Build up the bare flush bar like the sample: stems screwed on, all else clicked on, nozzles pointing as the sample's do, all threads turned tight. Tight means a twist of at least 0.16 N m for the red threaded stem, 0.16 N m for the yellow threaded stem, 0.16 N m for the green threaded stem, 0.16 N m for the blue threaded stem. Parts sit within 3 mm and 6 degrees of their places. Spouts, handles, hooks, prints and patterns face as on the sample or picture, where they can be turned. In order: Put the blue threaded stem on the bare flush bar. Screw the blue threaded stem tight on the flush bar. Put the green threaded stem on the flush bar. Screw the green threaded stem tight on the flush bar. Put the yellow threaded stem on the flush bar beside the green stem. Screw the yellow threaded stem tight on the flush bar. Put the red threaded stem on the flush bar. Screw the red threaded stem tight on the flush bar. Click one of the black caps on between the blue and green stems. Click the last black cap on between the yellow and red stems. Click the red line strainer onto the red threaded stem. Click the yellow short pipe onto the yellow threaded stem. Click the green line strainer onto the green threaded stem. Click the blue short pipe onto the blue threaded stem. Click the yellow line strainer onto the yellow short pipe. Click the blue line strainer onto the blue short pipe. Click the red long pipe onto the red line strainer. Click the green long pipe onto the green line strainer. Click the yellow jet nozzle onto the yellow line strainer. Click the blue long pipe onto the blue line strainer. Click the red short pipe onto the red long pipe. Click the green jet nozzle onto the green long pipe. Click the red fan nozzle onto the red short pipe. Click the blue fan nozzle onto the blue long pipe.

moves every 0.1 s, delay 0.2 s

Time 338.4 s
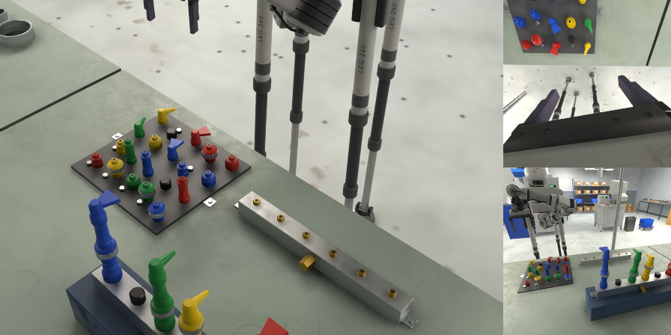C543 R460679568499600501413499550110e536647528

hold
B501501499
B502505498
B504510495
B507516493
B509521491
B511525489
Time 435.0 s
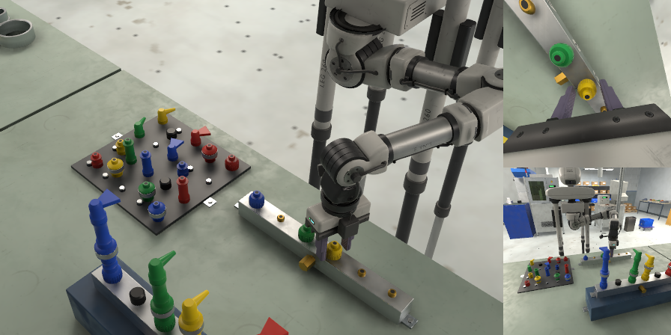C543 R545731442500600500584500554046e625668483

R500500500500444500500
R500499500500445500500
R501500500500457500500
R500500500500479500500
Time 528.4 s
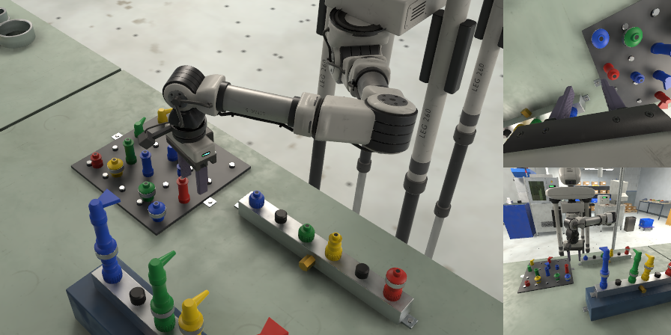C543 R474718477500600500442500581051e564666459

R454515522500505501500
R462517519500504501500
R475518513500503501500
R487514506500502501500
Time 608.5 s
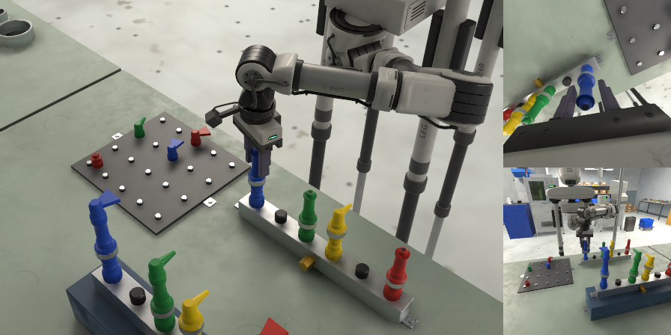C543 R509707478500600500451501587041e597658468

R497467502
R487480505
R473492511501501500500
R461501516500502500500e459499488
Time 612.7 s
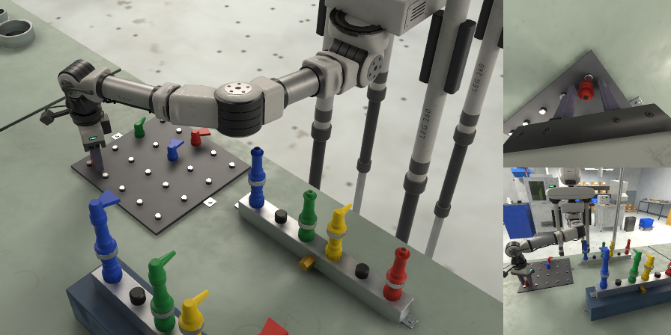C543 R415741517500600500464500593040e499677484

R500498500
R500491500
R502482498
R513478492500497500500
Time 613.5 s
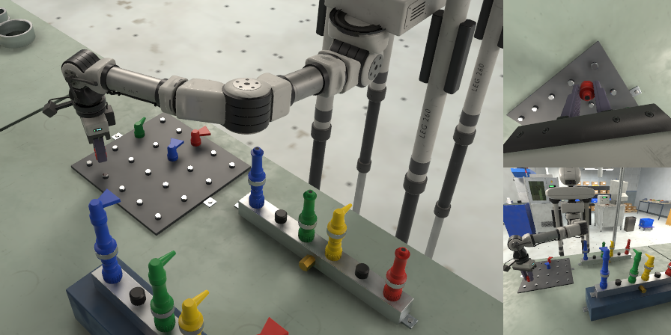C543 R421732514499600500460500592024e505672480

R544484472501493499500e545483477
R545484471501492499500e547485479
R545485471500492499500
R544486471500492500500
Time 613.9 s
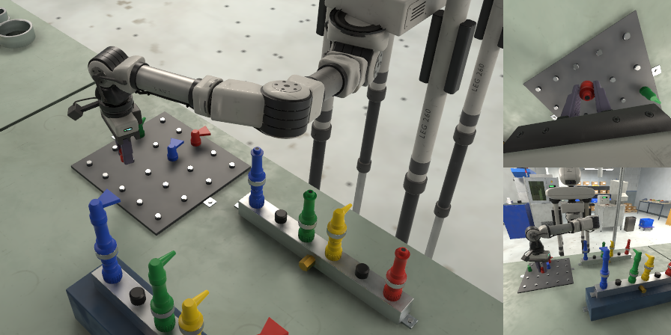C543 R436725504500600500451500587024e523665469

R545486472500492500500
R545486471500492499500
R544486471500492499500
R544486471501492499500
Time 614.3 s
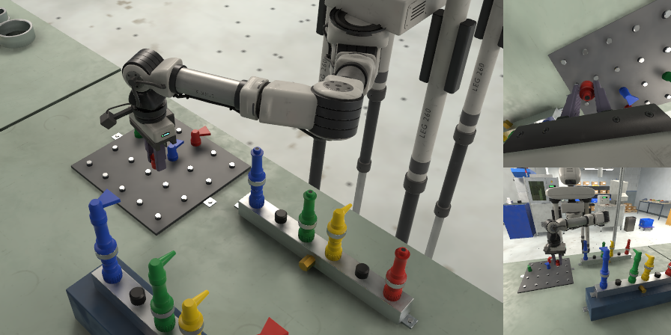C543 R458717490499600500440500580024e544661462

R544486472501493500500
R545486472500493500500
R545486471500492499500
R544486471500492499500
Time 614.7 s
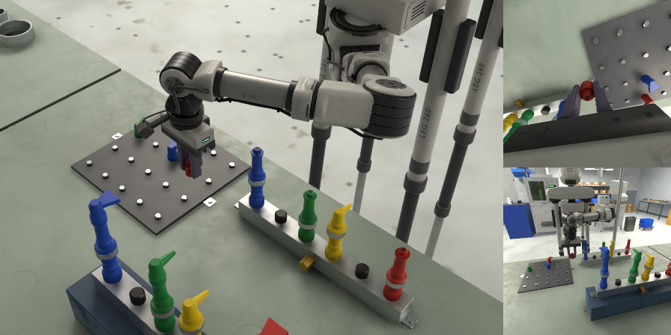C543 R477711477499600500431499573024e566659461

R544486471500492499500
R544486472500492500500
R544486472500492500500e541497515
R544486471500492499500
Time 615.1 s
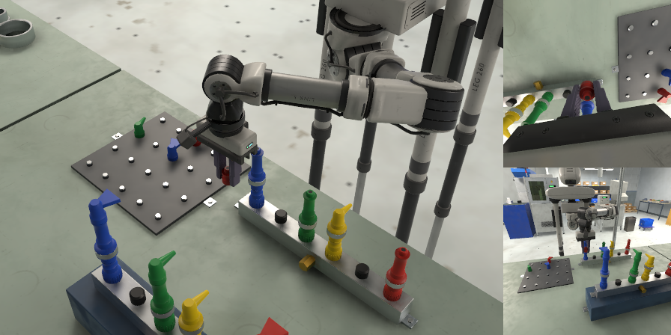C543 R494706467500600500424500565024e586658464

R545486471500492499500
R544486471500492500500
R545486471500492500500
R544486471500492499500
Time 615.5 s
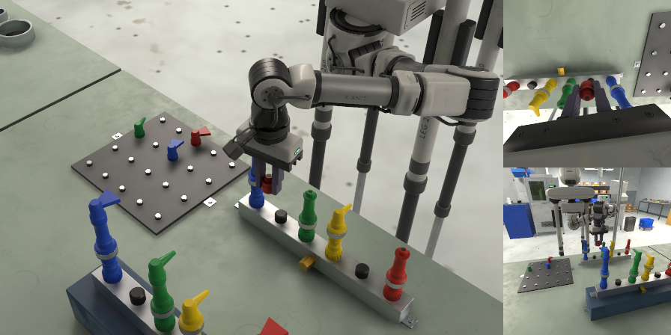C543 R514700454500600500417500556024e602658470

R544486472500492499500
R544486472500492499500
R545486471499492500500e518497515
R545487471499492500500e515496514
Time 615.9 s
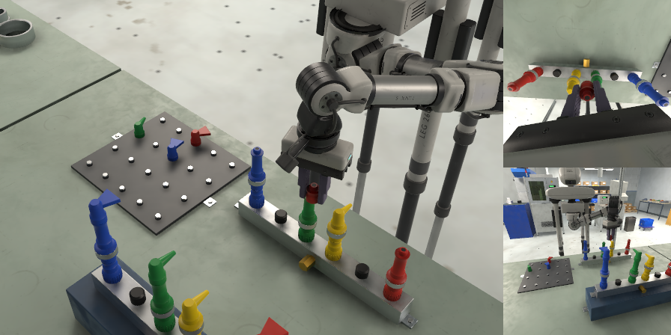C543 R533694442500600500411500545024e614659477

R544487472500492500500e511496511
R544489472500493499500
R542491473500493499500
R533495478500494499500
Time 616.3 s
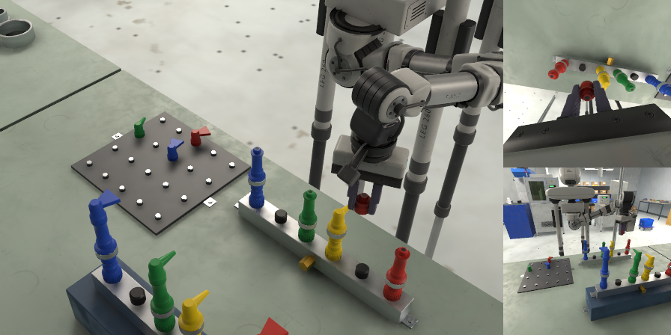C543 R555687428499600500406499533024e620658483

R523499485499496500500
R511501493499498500500
hold
R500500499
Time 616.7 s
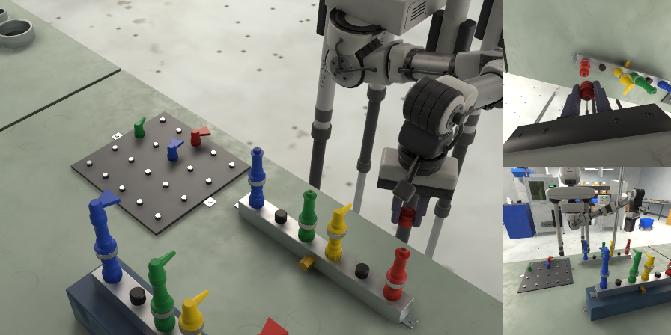C543 R569685419500600500403500525024e622658484

hold
hold
Re499492503
Re499487506
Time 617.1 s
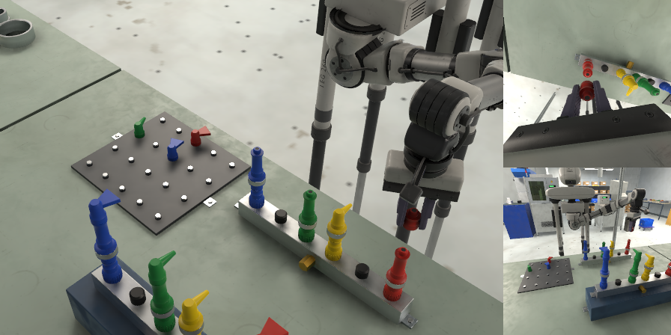C543 R570685418500600500403500524024e622658484

hold
hold
hold
R499509501
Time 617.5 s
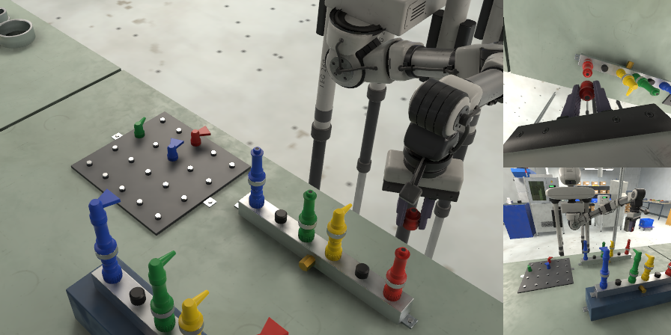C543 R570685418500600500403500524024e622655486

R498519502
R499527501
R500530500
R500525500
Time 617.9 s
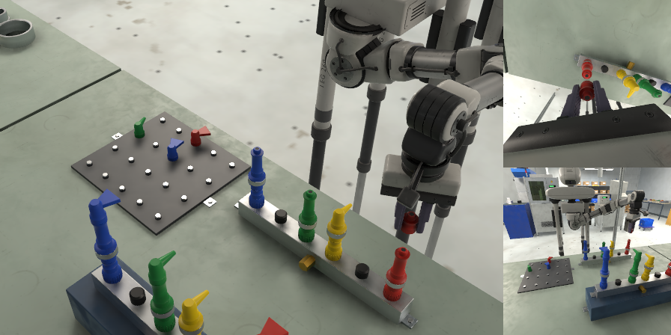C543 R570689419500600500403500525024e623656486

R500518500
R500513500
R500511500
R500510500
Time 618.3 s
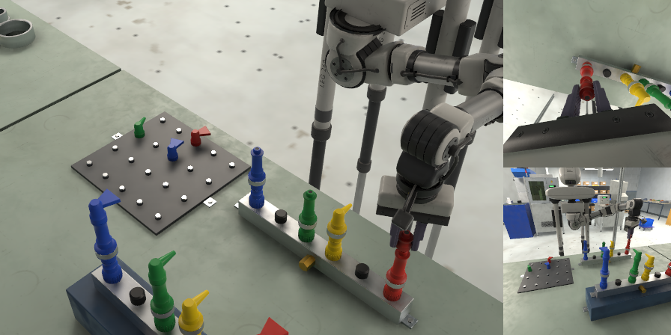C543 R570699419500600500403500524024e626662486

R500514501
R500520501
R499523501
R500520501
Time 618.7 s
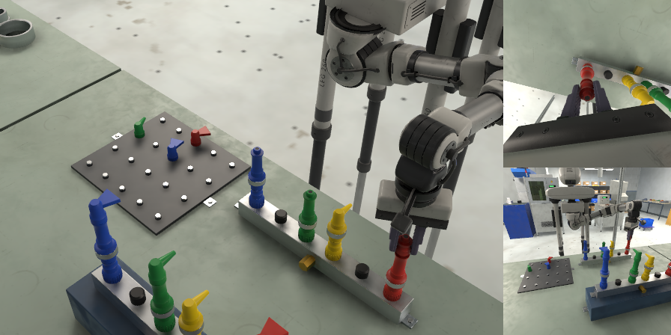C543 R570702419500600498403501524024e626663486

hold
hold
R500514502
R500508502
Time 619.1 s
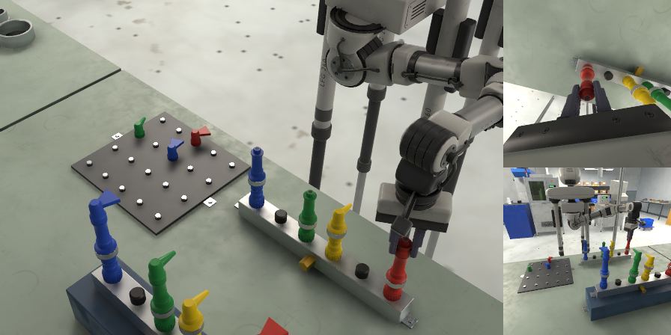C543 R570703418500600498403500524024e627664486

R500502502
R500498503
R500497503
hold
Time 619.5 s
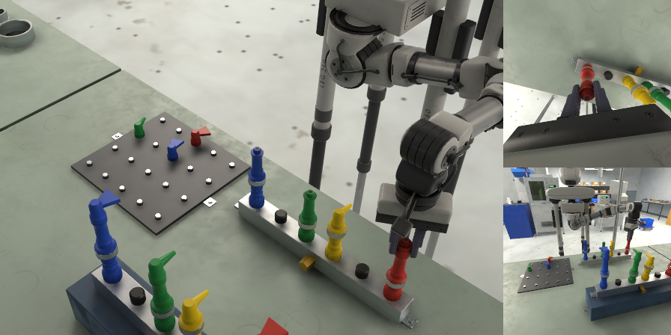C543 R570703418499600499403500524024e627664486

hold
R500497503501500499517
hold
hold
hold
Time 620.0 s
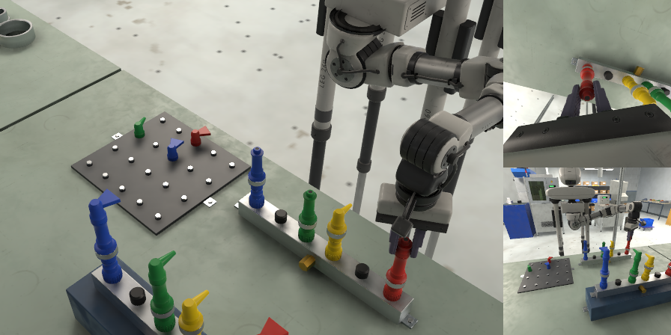C543 R570703418499600499403500524024e627664486

hold
hold
R500494500
R500484500
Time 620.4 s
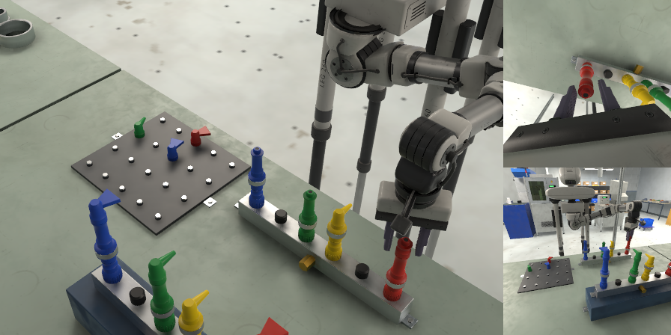C543 R570702419500600500403500524041e627663486

R499473500
R498463501
R494460506e491477503
R486465513
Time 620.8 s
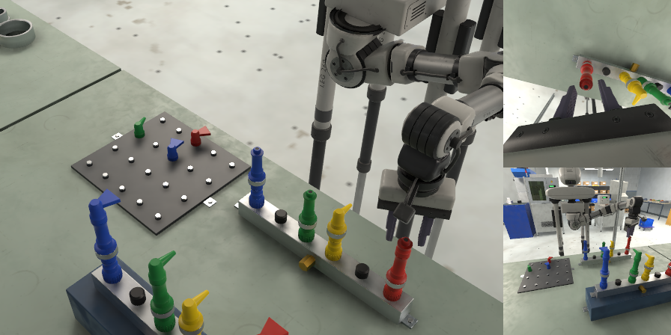C543 R570693419500600500403500524041e625660486

R477474522500499500500e493489499
R469483529
R463492534e495499496
R461498537500499500500e494500495
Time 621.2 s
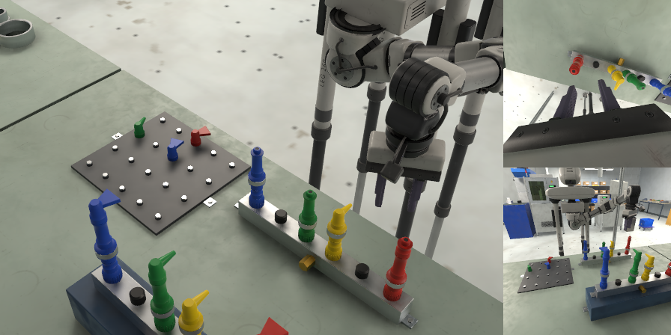C543 R562680426500600500403500524041e622652487

R460503538e493500494
R460506538501499501500e491501491
R460508537501499501500
R461510537500499500500
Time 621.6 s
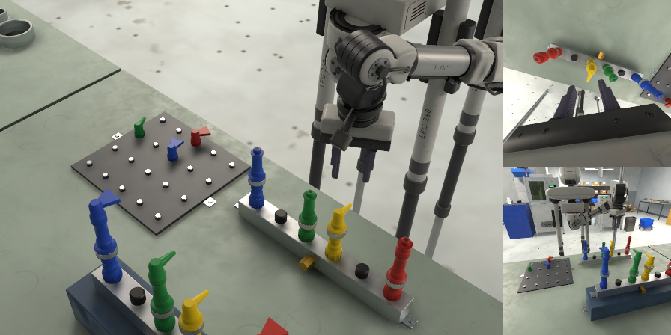C543 R546679442500600499403501523041e619651485

R461511537500499500500e482500487
R461511538
R460511537501499501500
R461510537
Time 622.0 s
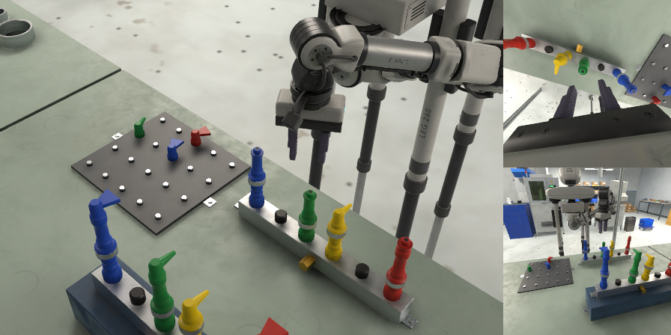C543 R529683458500600500402501521041e613651480

R461510537500499500500e469495485
R460510537e464500482
R460510537500499501500e461500483
R461510537e457506482
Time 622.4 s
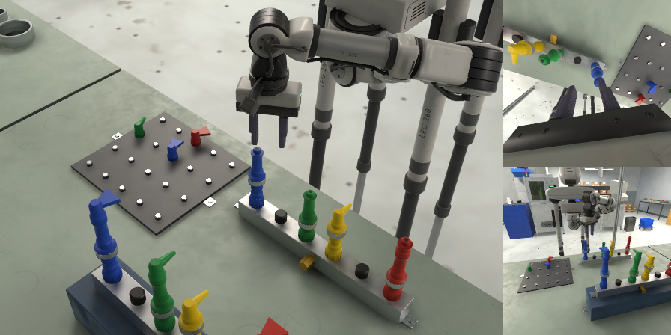C543 R512688474501600500402501520041e601648474

R461510537500499501500e453506483
R460511537e448510484
R461511537500499500500e447505490
R461511537e448500497
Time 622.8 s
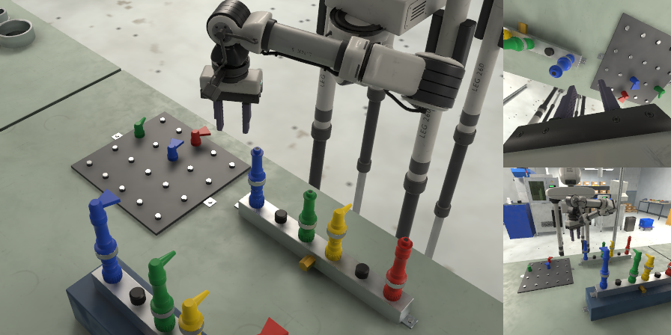C543 R497692488500600500402500518041e582649467

R461510537500499501500e445506498
R461510538500499501500e445507501
R461510537
R461510537500499501500e447505510
